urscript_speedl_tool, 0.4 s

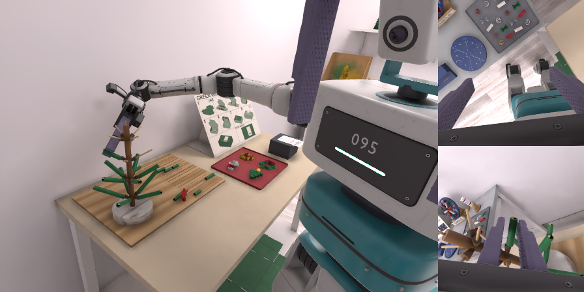R -281 350 653, -12 43 -89, -50 75 43, 22. L 120 79 196, 0 100 0, -42 0 91, 128. Base. Camera 581, 3 43 90, 100 -8 0

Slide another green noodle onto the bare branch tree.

speedl(in_tool([-0.001, 0.002, -0.023, 0.00, 0.00, 0.00]), a=5) # right
rq_move(219) # right
speedl(in_tool([0.000, 0.000, 0.000, 0.00, 0.00, 0.00]), a=5) # left
rq_move(0) # left
set_base([0.000, 0.000, 0.000])
